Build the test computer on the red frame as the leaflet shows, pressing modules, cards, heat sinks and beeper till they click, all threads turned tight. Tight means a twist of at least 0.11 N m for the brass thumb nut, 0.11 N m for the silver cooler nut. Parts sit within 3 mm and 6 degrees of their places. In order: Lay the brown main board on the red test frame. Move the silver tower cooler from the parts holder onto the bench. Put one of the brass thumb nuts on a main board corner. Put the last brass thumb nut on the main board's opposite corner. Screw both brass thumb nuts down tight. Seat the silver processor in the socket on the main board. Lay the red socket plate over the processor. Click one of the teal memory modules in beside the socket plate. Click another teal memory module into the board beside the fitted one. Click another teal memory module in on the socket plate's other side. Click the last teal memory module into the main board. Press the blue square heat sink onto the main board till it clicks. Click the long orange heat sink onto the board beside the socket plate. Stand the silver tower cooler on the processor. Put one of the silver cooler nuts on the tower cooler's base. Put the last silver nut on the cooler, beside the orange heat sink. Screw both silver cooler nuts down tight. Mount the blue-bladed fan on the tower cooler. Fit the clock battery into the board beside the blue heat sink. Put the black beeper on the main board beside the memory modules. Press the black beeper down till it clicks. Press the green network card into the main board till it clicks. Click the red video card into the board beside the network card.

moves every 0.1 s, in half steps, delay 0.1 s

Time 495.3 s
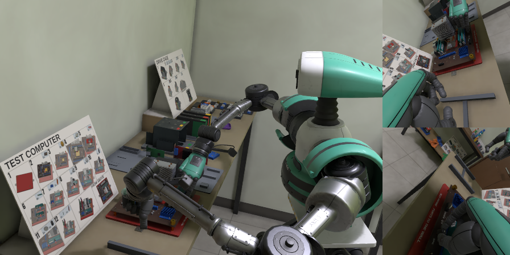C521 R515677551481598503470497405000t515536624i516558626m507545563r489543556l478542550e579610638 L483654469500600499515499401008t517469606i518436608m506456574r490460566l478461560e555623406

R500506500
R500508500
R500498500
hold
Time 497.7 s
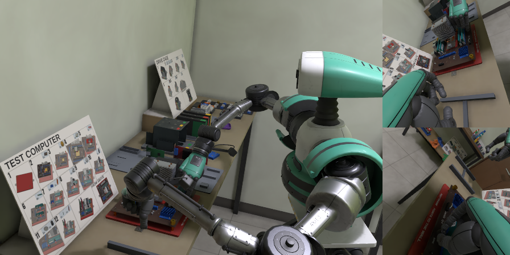C521 R515677552481598503471497404001t516535624i516557625m507545563r489543556l478541550e579610639 L483654469500600499515499401008t517469606i518436608m506456574r490460566l478461560e555623406

hold
hold
hold
R500502500
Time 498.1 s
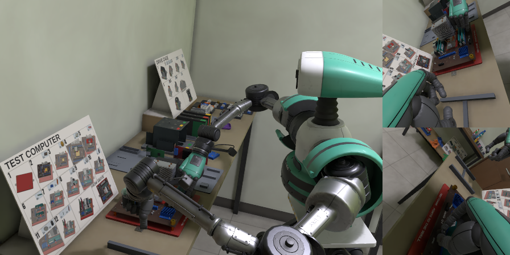C521 R515677552481598503471497404001t516535624i516557625m507545563r489543556l478541550e579610638 L483654469500600499515499401008t517469606i518436608m506456574r490460566l478461560e555623406

R500504500
R501508502t500509498
R500500500
hold
hold
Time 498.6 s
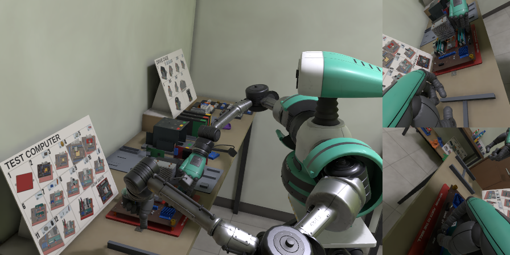C521 R515677552481598503471497404001t516535625i516557625m507545563r489543556l478541550e579610638 L483654469500600499515499401008t517469606i518436608m506456574r490460566l478461560e555623406

hold
hold
hold
R499494503
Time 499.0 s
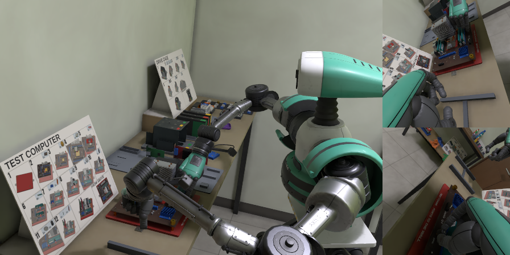C521 R515677552481598503471497404001t515535625i516557625m507545563r489543556l478541550e579610638 L483654469500600499515499401008t517469606i518436608m506456574r490460566l478461560e555623406

R499488503
R500488500498500501500
hold
hold
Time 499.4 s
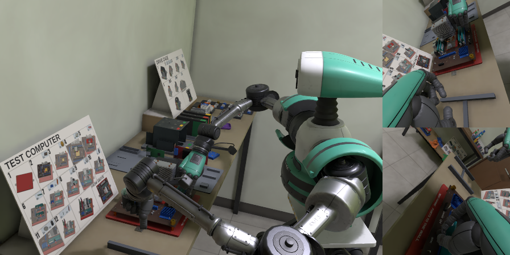C521 R515675552481598502471496404001t515535625i516557626m507545563r489543556l478541550e580610639 L483654469500600499515499401008t517469606i518436608m506456574r490460566l478461560e555623406

hold
R500504500
R499510498
R500510500
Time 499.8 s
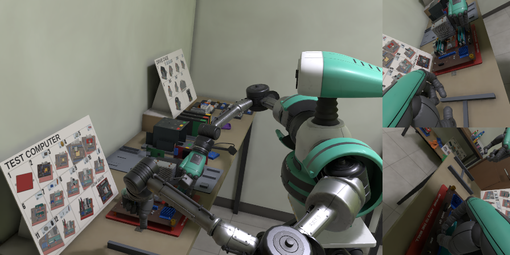C521 R514677552481598502471496404001t515535625i516557626m507545563r489543556l478541550e579610639 L483654469500600499515499401008t517469606i518436608m506456574r490460566l478461560e555623406

R501508502
R499504503
hold
R499500498
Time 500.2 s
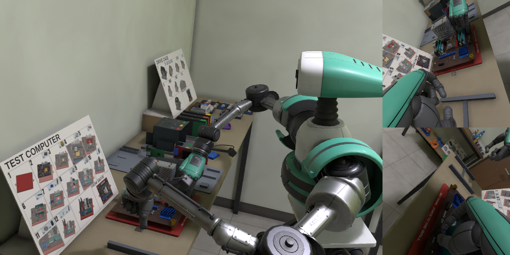C521 R514677552481598502471496404001t515535625i516557626m507545563r489543556l478541550e579610639 L483654469500600499515499401008t517469606i518436608m506456574r490460566l478461560e555623406

R499500498
R499500498
R501500497
hold
